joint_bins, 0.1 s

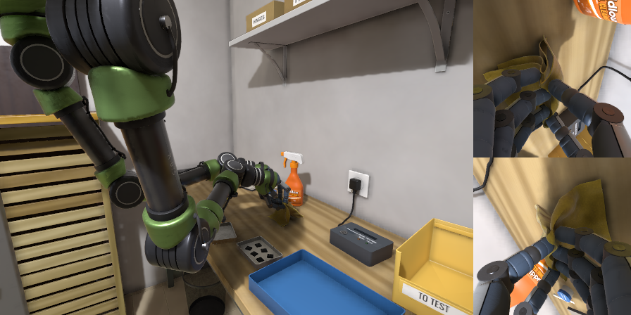R joints -27 10 93 112 60 79, 656 -101 878, 60 -19 -77, -62 51 -61, 0, tips 0 -6 144, 12 12 145, -12 6 147. L joints -16 17 83 51 -34 136, 689 -59 877, 40 -49 -77, 64 -45 62, 1, tips 0 5 145, 12 -20 146, -12 -7 148. Torso joints 589. Camera -73 -571 1237, 70 67 -22, 69 -73 -2

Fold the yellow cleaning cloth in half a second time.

128 128 129 138 131 123 0 128 128 128 128 128 128 128 128 128 128 128 128 119 122 137 0 128 128 128 128 128 128 128 128 128 128
